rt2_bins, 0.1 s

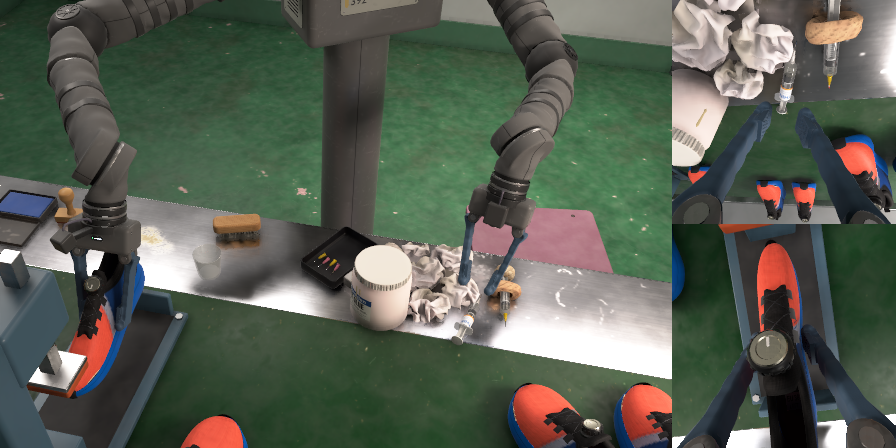R 515 -671 108, 32 -22 -92, -58 -82 0, 42. L 662 -67 94, 23 -30 -92, 79 61 0, 30. Camera 1322 -648 956, -68 32 -66, 40 92 3

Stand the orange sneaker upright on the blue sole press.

0 131 125 126 129 126 126 186 128 128 128 128 128 128 193
